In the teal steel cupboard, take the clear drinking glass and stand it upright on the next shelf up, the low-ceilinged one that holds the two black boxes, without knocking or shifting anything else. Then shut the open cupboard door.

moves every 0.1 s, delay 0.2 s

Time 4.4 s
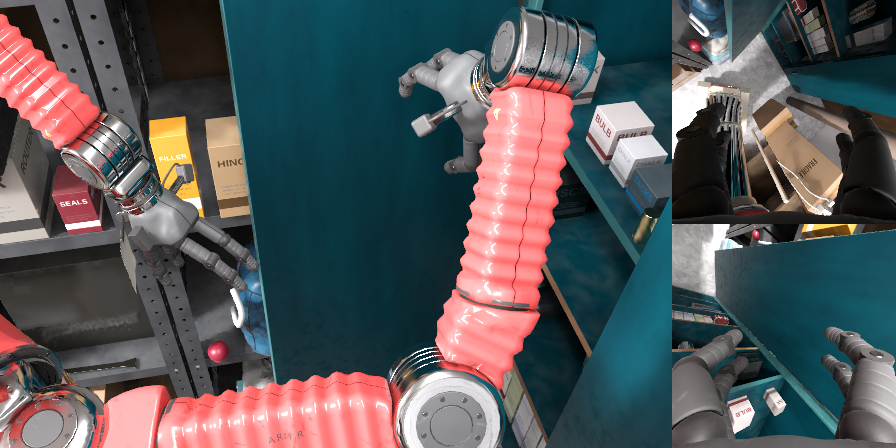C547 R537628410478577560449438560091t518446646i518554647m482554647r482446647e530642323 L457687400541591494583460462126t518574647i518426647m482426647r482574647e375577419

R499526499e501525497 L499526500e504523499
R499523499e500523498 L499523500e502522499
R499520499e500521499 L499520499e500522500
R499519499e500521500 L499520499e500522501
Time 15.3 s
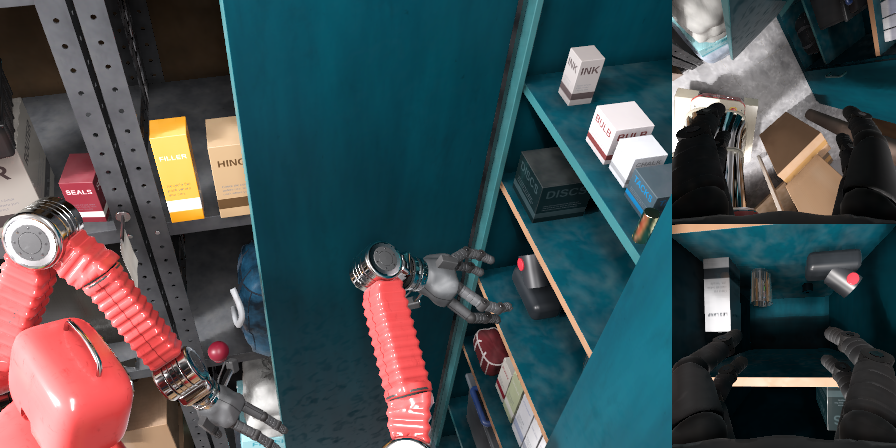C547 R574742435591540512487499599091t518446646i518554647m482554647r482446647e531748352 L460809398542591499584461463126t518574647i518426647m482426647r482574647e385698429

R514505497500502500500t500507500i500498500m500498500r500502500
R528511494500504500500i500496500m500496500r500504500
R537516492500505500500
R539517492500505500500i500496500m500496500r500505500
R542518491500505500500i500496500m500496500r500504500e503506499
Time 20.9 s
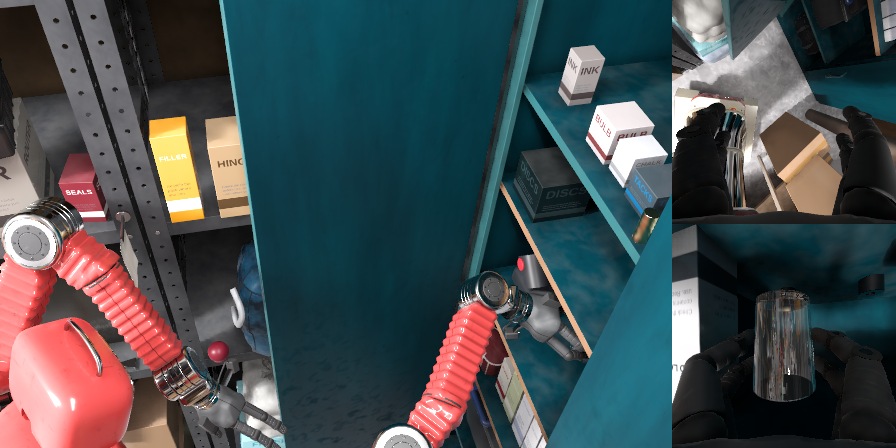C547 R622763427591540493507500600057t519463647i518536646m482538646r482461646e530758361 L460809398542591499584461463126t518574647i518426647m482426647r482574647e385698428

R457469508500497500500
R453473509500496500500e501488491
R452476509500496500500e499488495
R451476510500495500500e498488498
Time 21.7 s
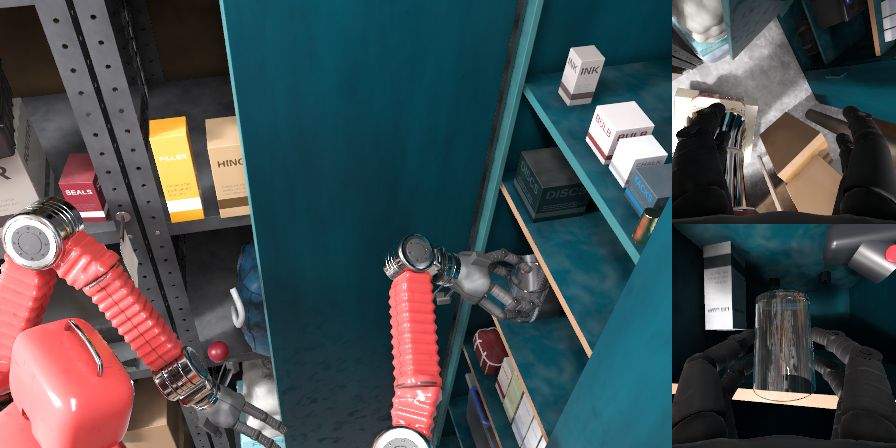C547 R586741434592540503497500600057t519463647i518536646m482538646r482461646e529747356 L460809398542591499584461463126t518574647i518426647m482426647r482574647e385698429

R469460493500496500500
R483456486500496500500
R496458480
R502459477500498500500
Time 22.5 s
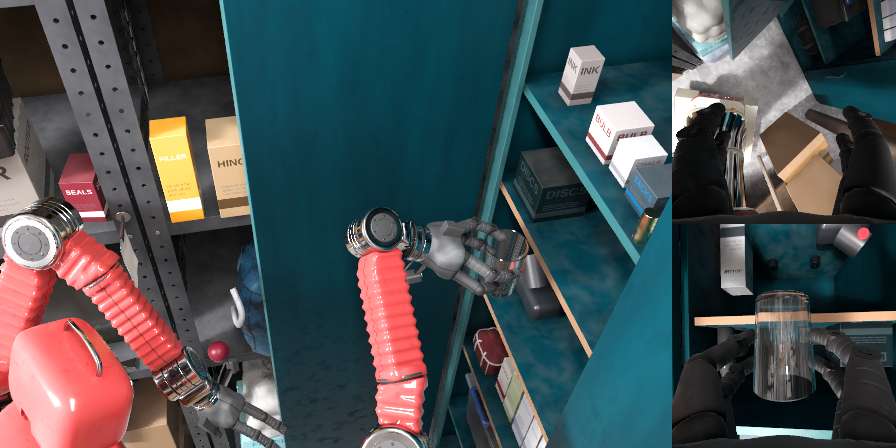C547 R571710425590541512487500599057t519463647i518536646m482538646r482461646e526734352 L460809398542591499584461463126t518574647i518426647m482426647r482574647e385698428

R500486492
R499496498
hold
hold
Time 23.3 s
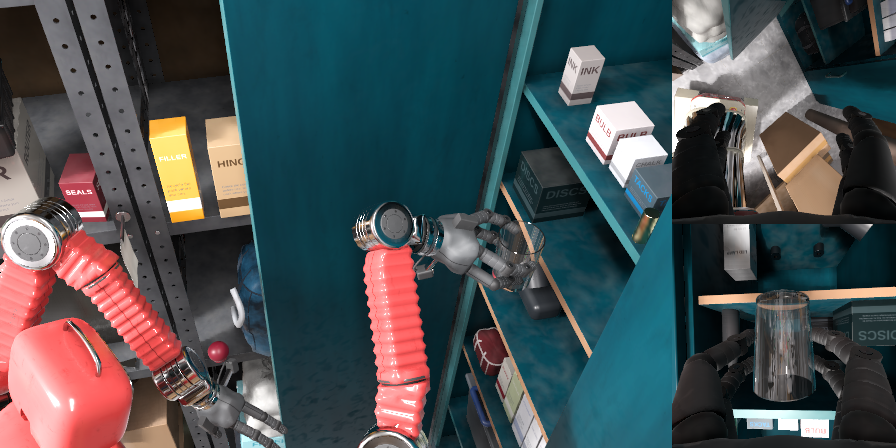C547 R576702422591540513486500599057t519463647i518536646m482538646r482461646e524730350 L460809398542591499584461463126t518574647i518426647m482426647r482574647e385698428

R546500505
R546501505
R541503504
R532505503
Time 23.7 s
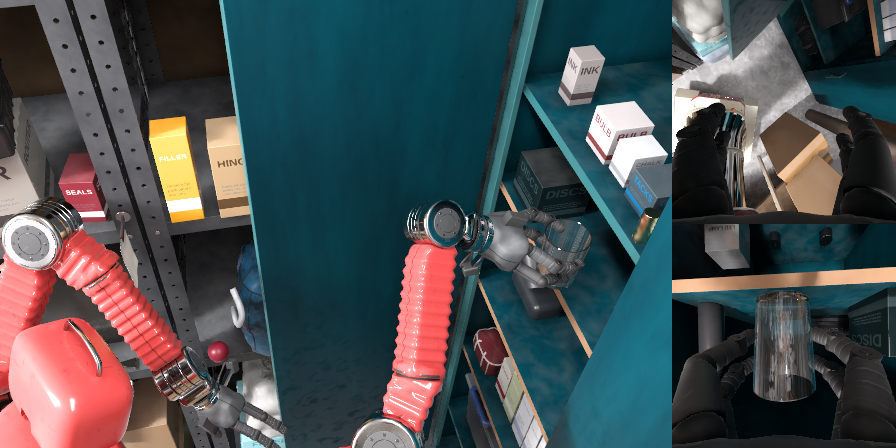C547 R596704424590541513486500599057t519463647i518536646m482538646r482461646e523730354 L460809398542591499584461463126t518574647i518426647m482426647r482574647e385698428

R520506502
R512507501
R505504500
R501501499
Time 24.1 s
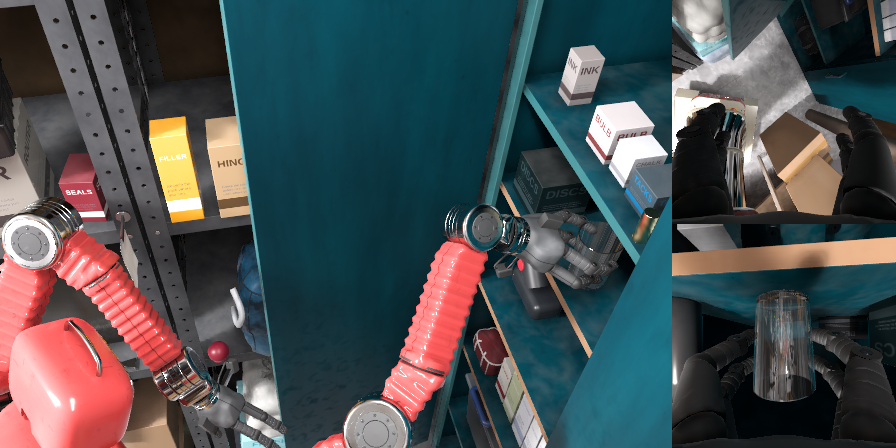C547 R608707426590541513486500599057t519463647i518536646m482538646r482461646e520730361 L460809398542591499584461463126t518574647i518426647m482426647r482574647e385698428

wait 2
Rt500513497i500481496m500480496r500520496
Rt500505499i500493499m500493499r500507499
Rt500499500i500501500m500501500r500499500
hold
Rt500499500i500501500
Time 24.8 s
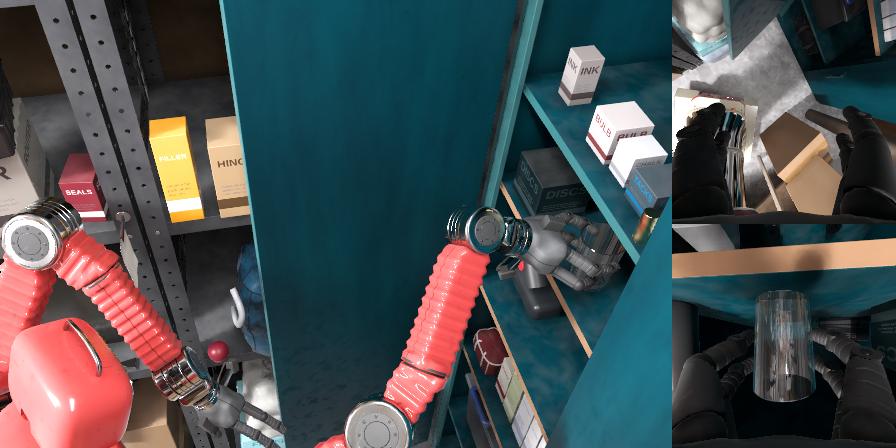C547 R609708426591540513486500599059t518462646i518537646m482539646r482460646e521731361 L460809398542591499584461463126t518574647i518426647m482426647r482574647e385698428

Rm500501500r500499500
Rt500497500i500503500m500503500r500497500
Rt500493500i500508500m500507500r500493500
Rt500490500i500511500m500509500r500491500
Rt500489500i500512500m500511500r500489500
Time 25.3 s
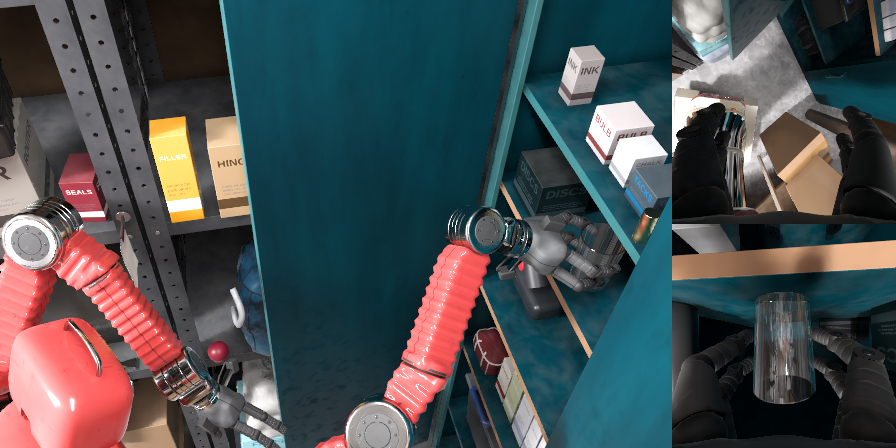C547 R609708426590540513486500599062t518460646i518539646m482541646r482458646e521731361 L460809398542591499584461463126t518574647i518426647m482426647r482574647e385698428

Rt500491500i500510500m500509500r500491500
Rr500495500
hold
hold
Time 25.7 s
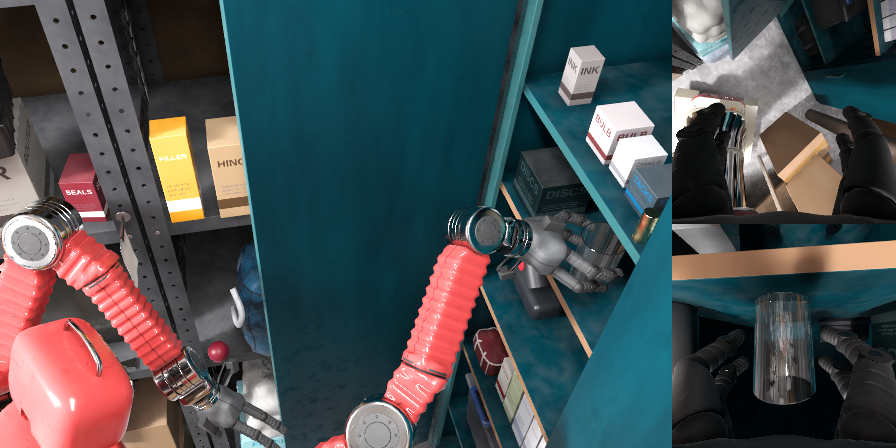C547 R609708426590540513486500599087t518448647i518551646m482552647r482447647e521731361 L460809398542591499584461463126t518574647i518426647m482426647r482574647e385698428

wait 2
R497498499
R486497497
R473497495
R460496494e510502476
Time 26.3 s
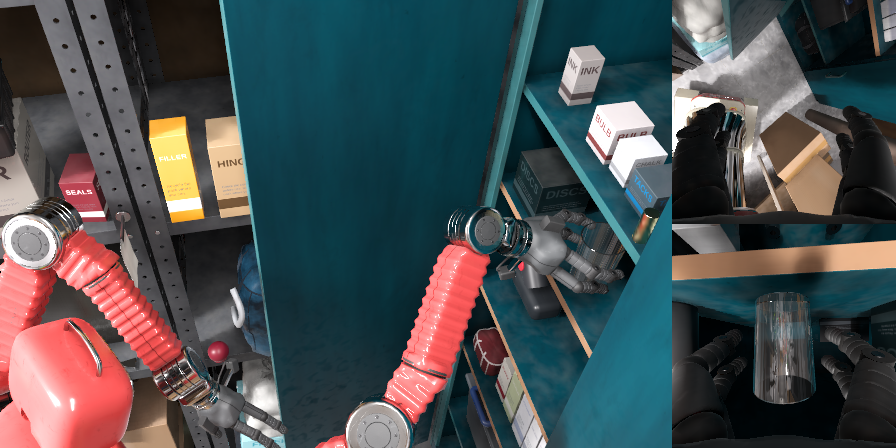C547 R609708426590540513486500599092t518446647i518554646m482554647r482446647e521731361 L460809398542591499584461463126t518574647i518426647m482426647r482574647e385698428

R452495494500499500500
R447491494501496498500
R446485494503493496500
R445481494504491495500
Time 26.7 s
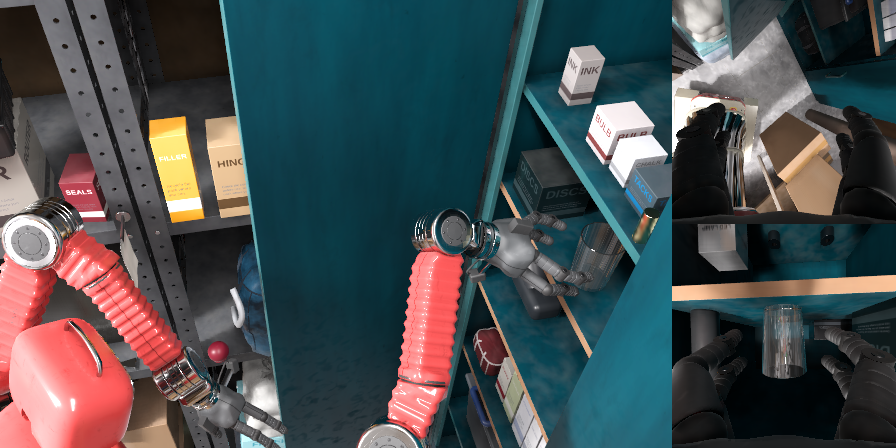C547 R596707424591540514485500599092t518446647i518554646m482554647r482446647e525732352 L460809398542591499584461463126t518574647i518426647m482426647r482574647e385698429

R445477496504490494500
R447476496504489493500
R447475495504488493500
R448475494504489493500
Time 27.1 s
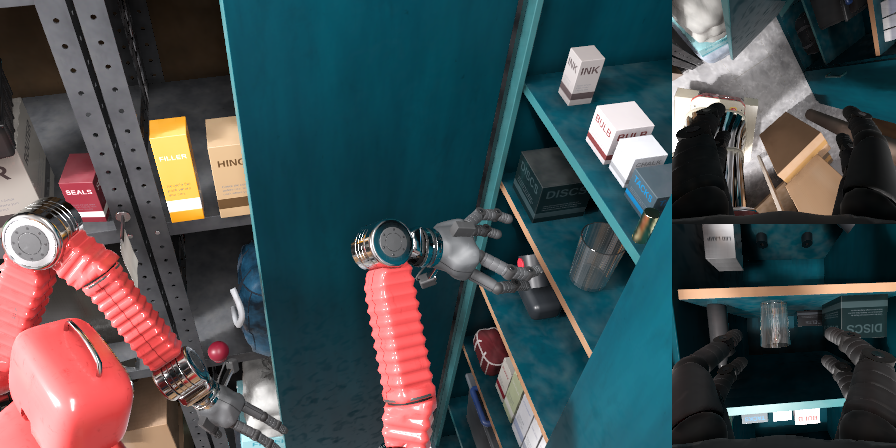C547 R572700422591532526473497596092t518446647i518554646m482554647r482446647e528733343 L460809398542591499584461463126t518574647i518426647m482426647r482574647e385698429

R448474494504490493500e496489491
R448474494504490493500
R449474493504490494500
R449473494503490494500
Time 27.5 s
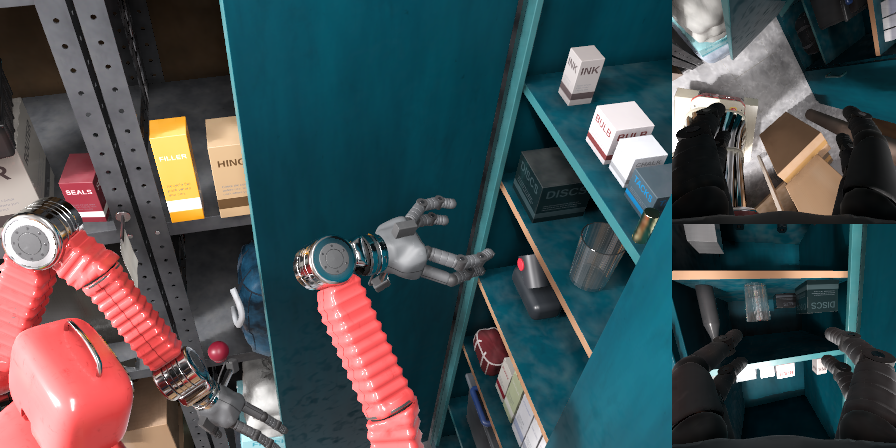C547 R550690421588520543458495590092t518446647i518554646m482554647r482446647e527730339 L460809398542591499584461463126t518574647i518426647m482426647r482574647e385698428

R450472495503490493500
R449473495503490493500
R450473496503491494500e487482503
R451473498503492494500e484479505
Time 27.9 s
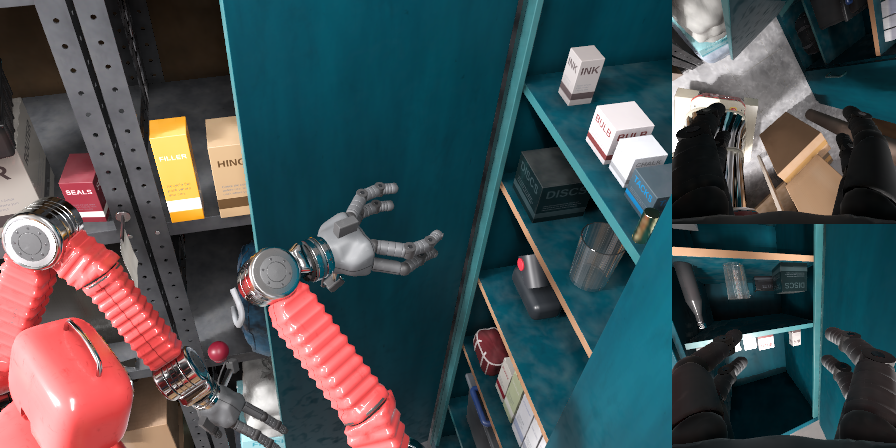C547 R528679419583509556445495583092t518446647i518554646m482554647r482446647e524724339 L460809398542591499584461463126t518574647i518426647m482426647r482574647e385698428

R450472499503493494500
R450472500504493494500
R449473502504494494500
R450474507503495494500
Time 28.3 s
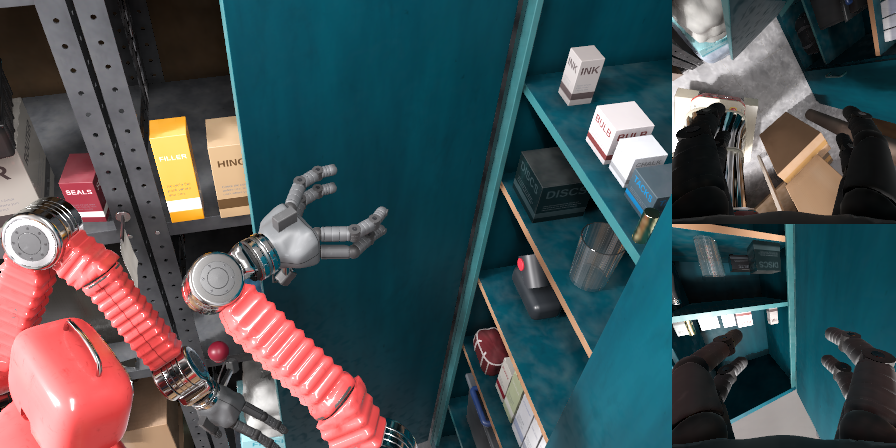C547 R507668418576499565435497576092t518446647i518554646m482554647r482446647e517716341 L460809398542591499584461463126t518574647i518426647m482426647r482574647e385698428

R450473510503497495500
R452475515504499495500e465476518
R453477522504501495500
R457479529504503496500
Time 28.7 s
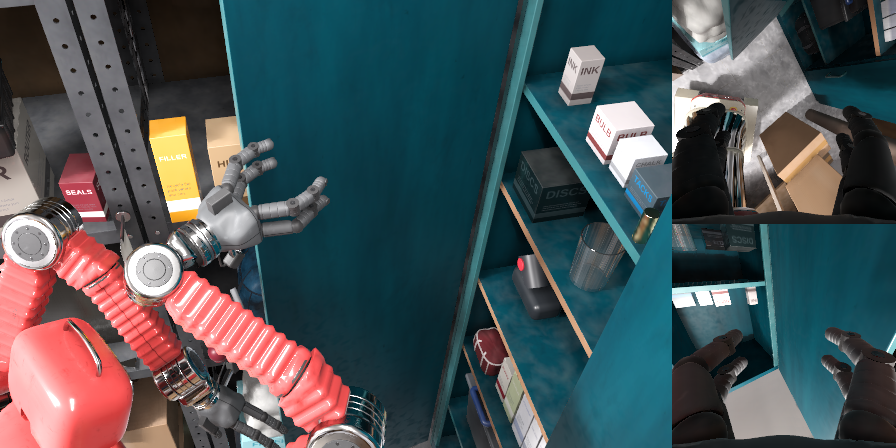C547 R486657420570490570429499571092t518446647i518554646m482554647r482446647e506706348 L460809398542591499584461463126t518574647i518426647m482426647r482574647e385698428

R462483534503505497500
R468486535503507498500
R474490532502507498500
R484494519502505499500
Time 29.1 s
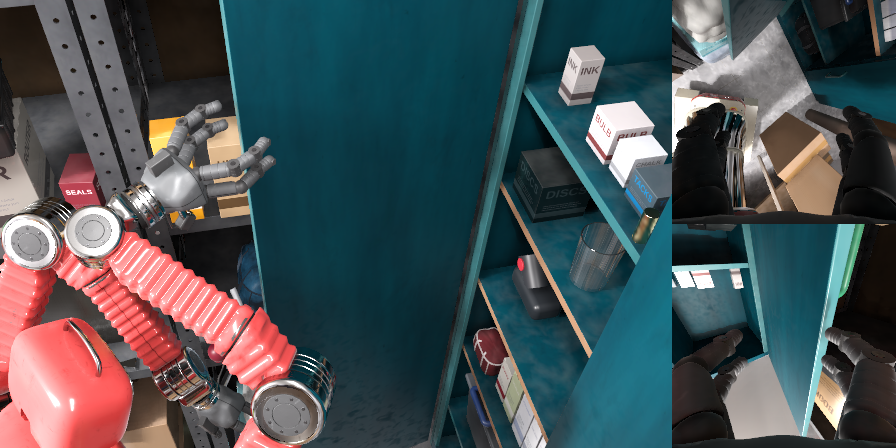C547 R468648432573483567432499574092t518446647i518554646m482554647r482446647e488698359 L460809398542591499584461463126t518574647i518426647m482426647r482574647e385698428

hold
hold
hold
hold
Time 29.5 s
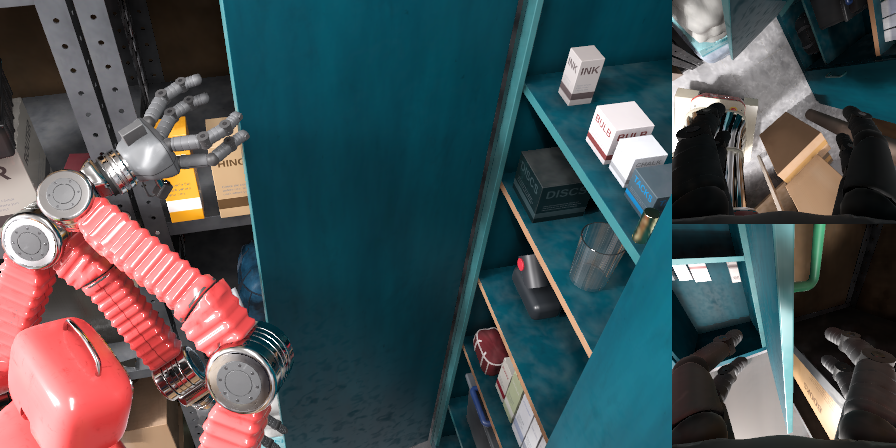C547 R461646441577481561438498578092t518446647i518554646m482554647r482446647e476696366 L460809398542591499584461463126t518574647i518426647m482426647r482574647e385698428

hold
R515497503500499499500
R530497507
R540497506
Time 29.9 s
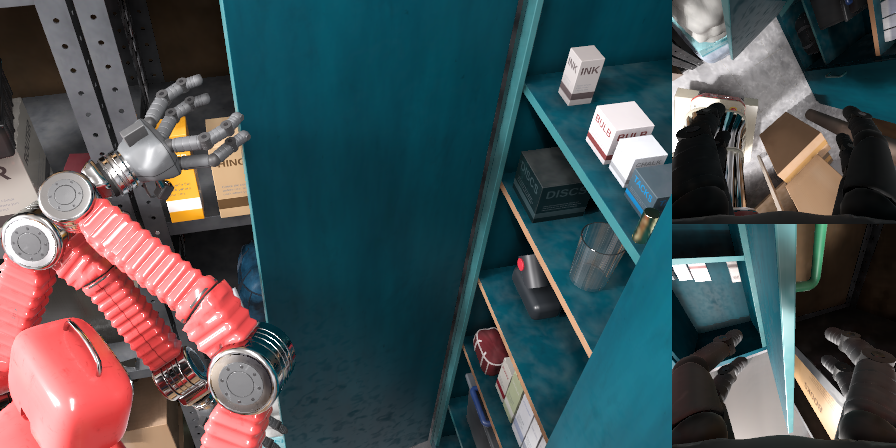C547 R461646440577481561438498578092t518446647i518554646m482554647r482446647e476696366 L460809398542591499584461463126t518574647i518426647m482426647r482574647e385698428

R538496501500501500500e522506491
R528494489500502500500e518502486
R519492477500502500500
R515492469500503500500
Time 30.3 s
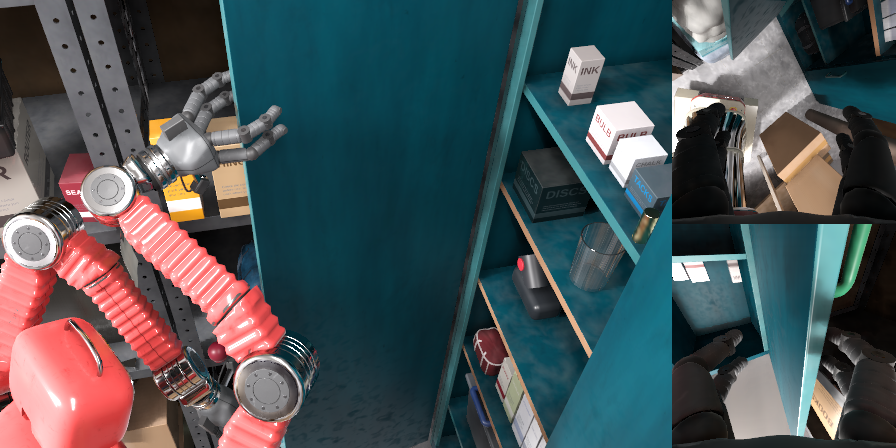C547 R476645443577480561438498578092t518446647i518554646m482554647r482446647e485699364 L460809398542591499584461463126t518574647i518426647m482426647r482574647e385698428

R515491465501503500500m500498500
R517491461500504501500
R520490458500505501500m500497500
R525490454500506501500
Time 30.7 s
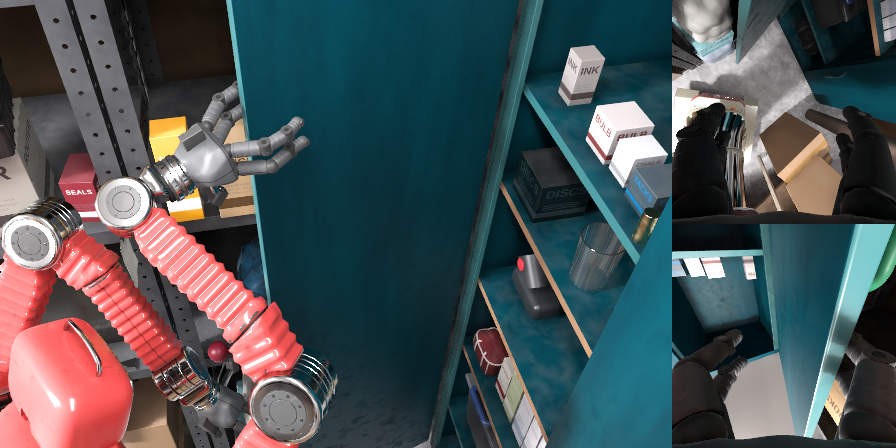C547 R484642432579480558441498580093t518446647i518555646m482556646r482446647e491699356 L460809398542591499584461463126t518574647i518426647m482426647r482574647e385698428

R529491454500505501500
R532492455500505501500m500497501e518504469
R533493457500506501500e517505469
R536494458500507501500m500499500e516508472
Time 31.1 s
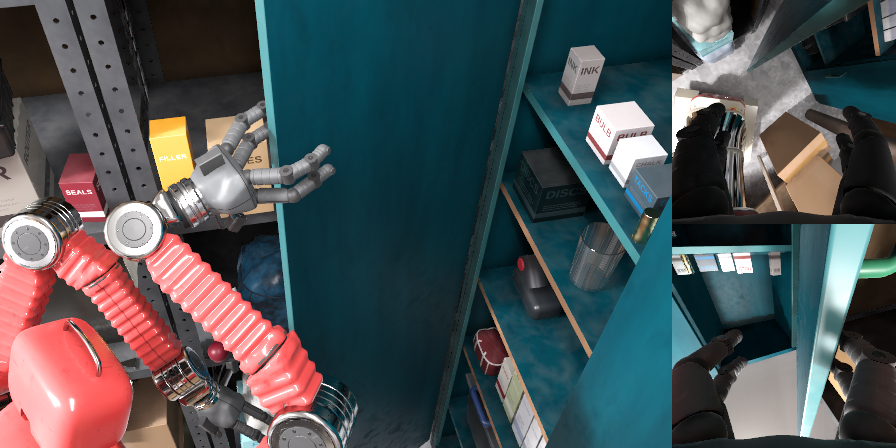C547 R494639414583481552447498585093t518446647i518555646m482555646r482446647e498699345 L460809398542591499584461463126t518574647i518426647m482426647r482574647e385698428

R538495461500506501500m500499500e517510474
R542496463499506501500
R543496466499506502500
R545498469499507502500m500501500
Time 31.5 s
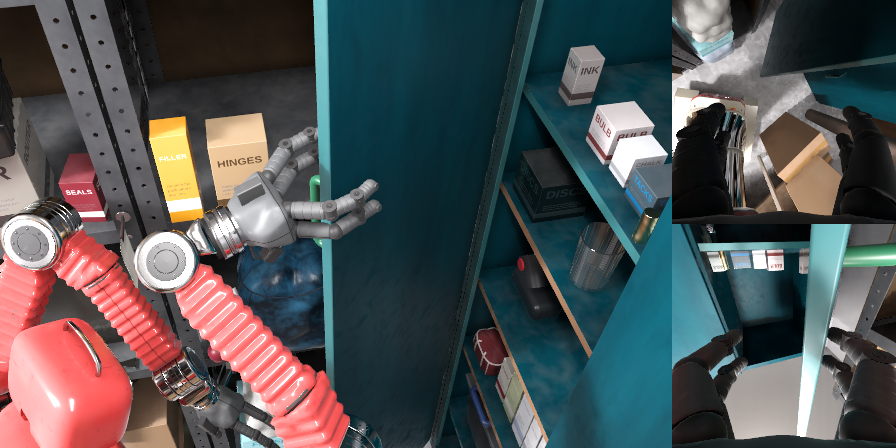C547 R507637399587482546453498588094t518446647i518556646m482554647r482446647e506703333 L460809398542591499584461463126t518574647i518426647m482426647r482574647e385698428

R547499472499507502500i500498501
R549500474499507501500i500497501
R550501476499507502500e512514484
R551503480499507502500e510513486
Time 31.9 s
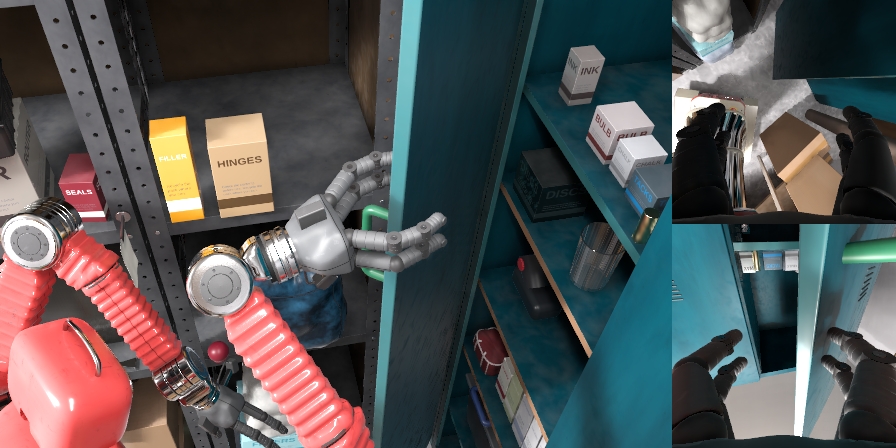C547 R526636385591485538461498592094t518446647i518556646m482554647r482446647e512708325 L460809398542591499584461463126t518574647i518426647m482426647r482574647e385698428

R551503483499507502500i500497500
R552504487499506502500i500497500
R553505490499506502500i500499500
R553506493499507502500
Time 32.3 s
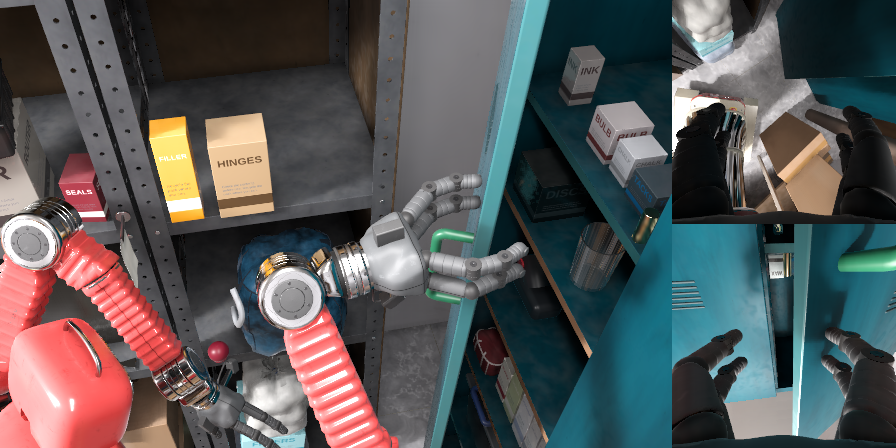C547 R551638375595489528471499596092t518446647i518554647m482554647r482446647e517713320 L460809398542591499584461463126t518574647i518426647m482426647r482574647e385698428

R551507496499507502500
R545506500499506502500
R539506501499505502500
R532505502499504501500i500501500e500499507
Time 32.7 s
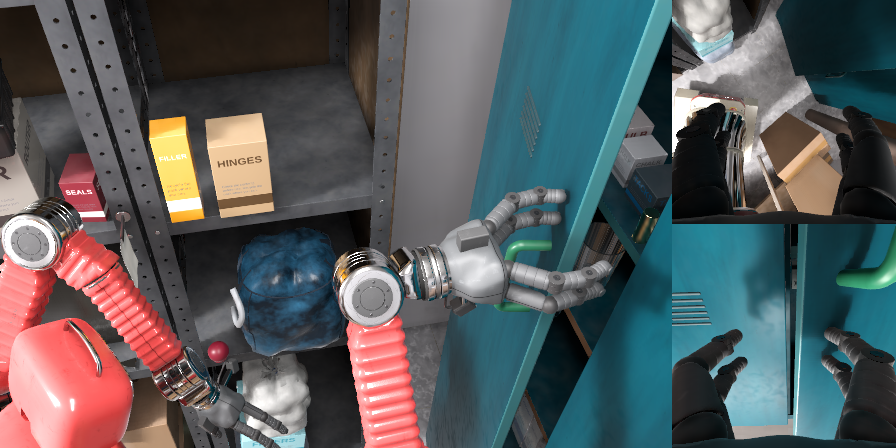C547 R573641373598493520480500598092t518446647i518554647m482554647r482446647e520717322 L460809398542591499584461463126t518574647i518426647m482426647r482574647e385698428

R526503502500503501500
R520502502500503501500
R514502502
R507500501
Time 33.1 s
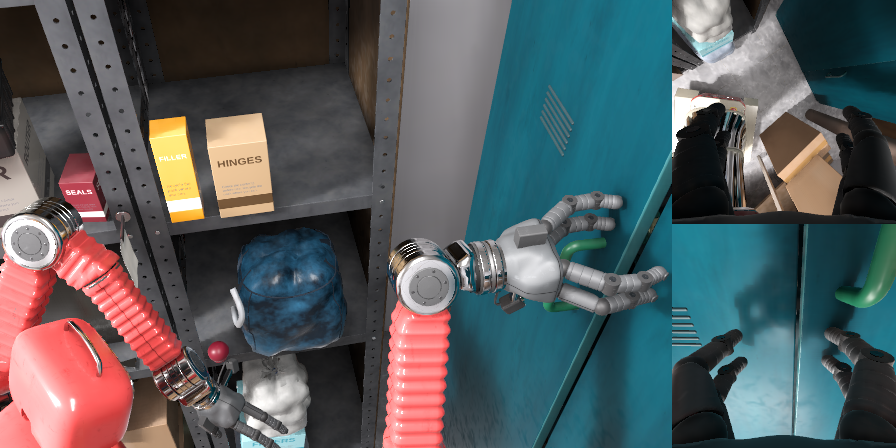C547 R588644373599496513487500599092t518446647i518554647m482554647r482446647e520717325 L460809398542591499584461463126t518574647i518426647m482426647r482574647e385698429

hold
R503500500500501500500
hold
R501500499t500498500i500502500m500502500r500498500
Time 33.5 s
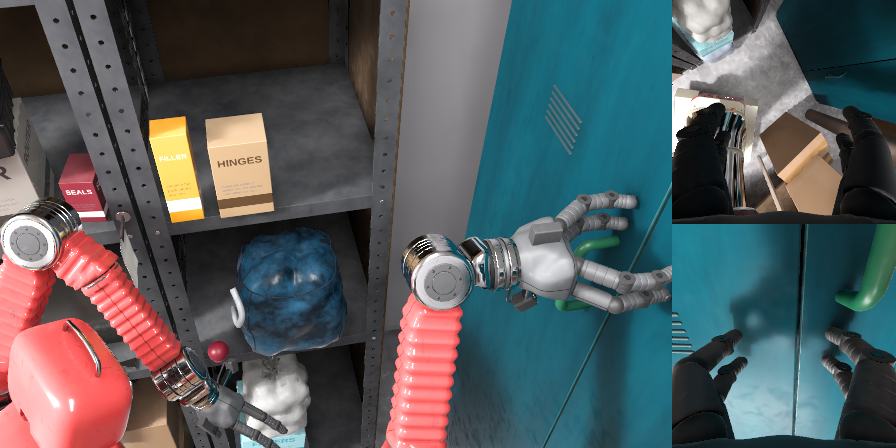C547 R591644374599496513487501599092t518446647i518554646m482554647r482446647e520717327 L460809398542591499584461463126t518574647i518426647m482426647r482574647e385698429

R491500497t500495500i500506500m500505500r500495500
R479500495t500492500i500511500m500508500r500492500
R468498493t500492500m500508500r500492500
R464497492i500505500
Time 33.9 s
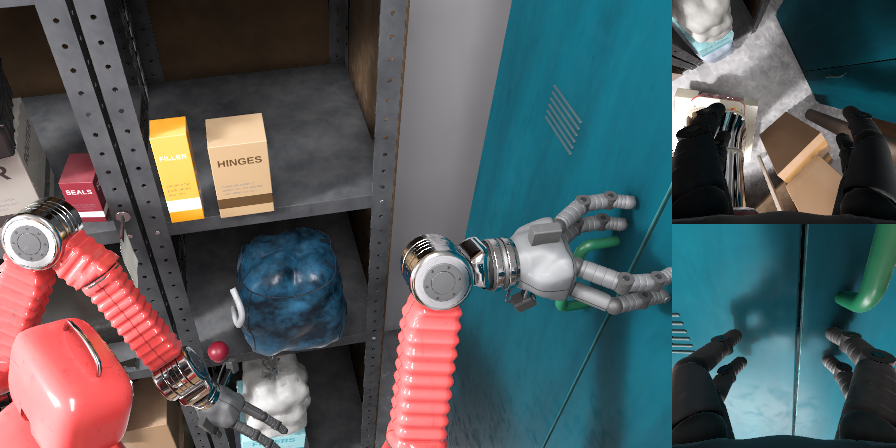C547 R591645374599497512488501599096t518444647i518556646m482556647r482444647e520717326 L460809398542591499584461463126t518574647i518426647m482426647r482574647e385698429

R466498493
R471499495
R483499496
hold
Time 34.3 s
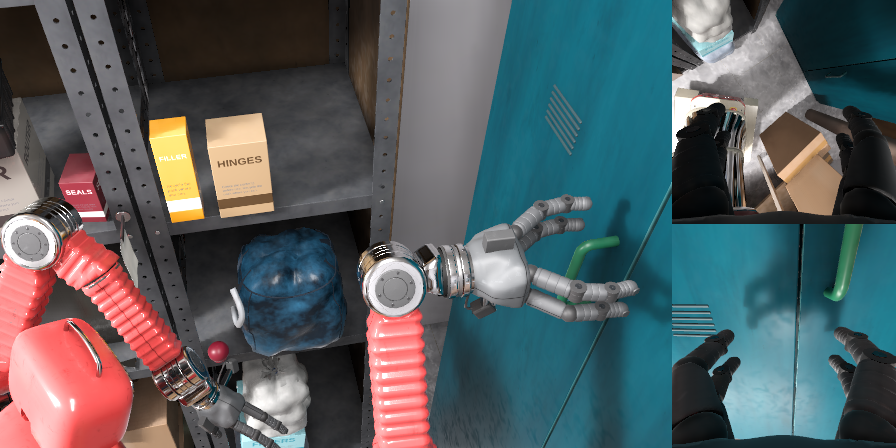C547 R577645371599496512488501599112t518436647i518564647m482563647r482437647e520717322 L460809398542591499584461463126t518574647i518426647m482426647r482574647e385698429

hold
hold
hold
hold
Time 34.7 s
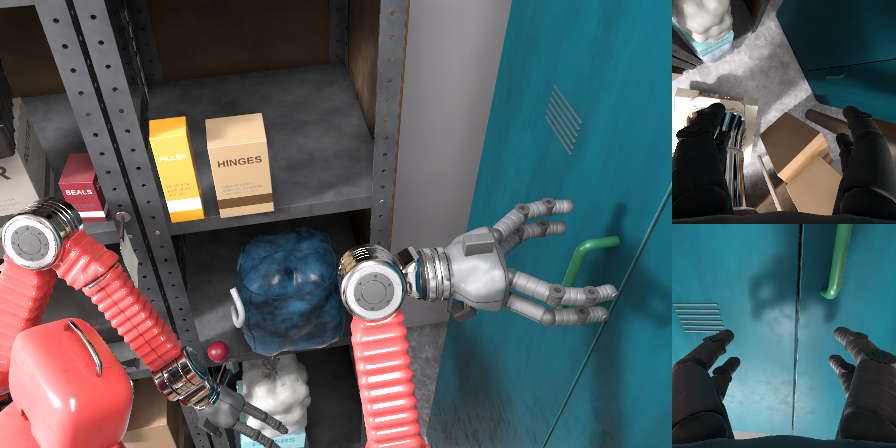C547 R573645370599496511489501599112t518436647i518564647m482564647r482436647e520717322 L460809398542591499584461463126t518574647i518426647m482426647r482574647e385698429

hold
hold
hold
hold
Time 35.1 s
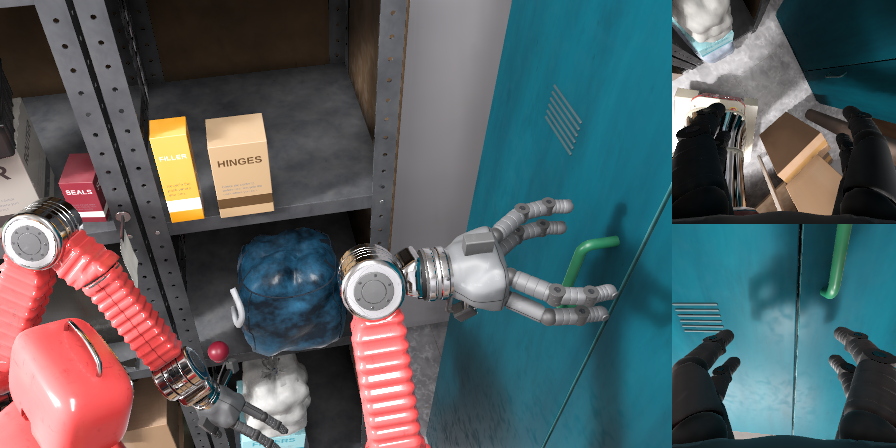C547 R573645370599496511489501599112t518436647i518564647m482564647r482436647e520717322 L460809398542591499584461463126t518574647i518426647m482426647r482574647e385698429

hold
hold
hold
hold
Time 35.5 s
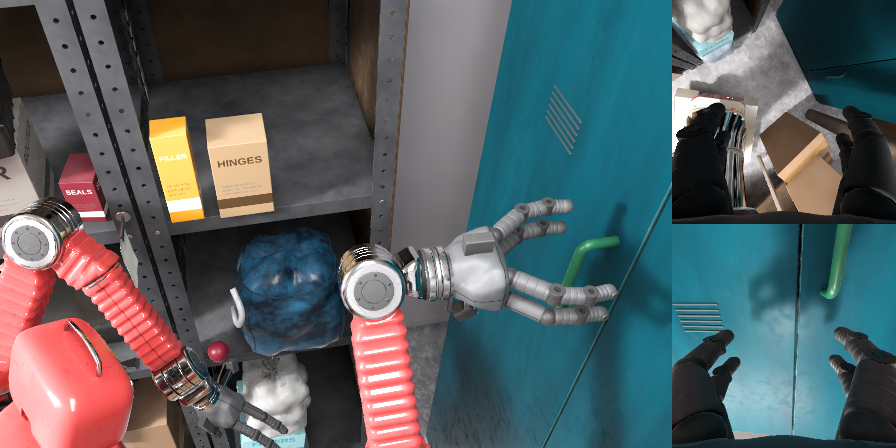C547 R573645370599496511489501599112t518436647i518564647m482564647r482436647e520717322 L460809398542591499584461463126t518574647i518426647m482426647r482574647e385698429

done
